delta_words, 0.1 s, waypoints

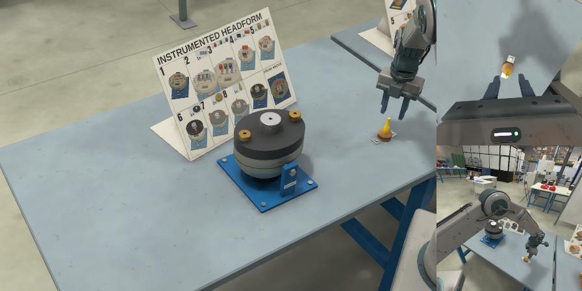R 490 983 1249, 0 100 0, 84 0 -54, 40. Base. Camera 1079, 0 66 75, 100 -1 0

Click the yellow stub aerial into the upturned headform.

R left 4 down 11 away 1 ccw 8 B499500500
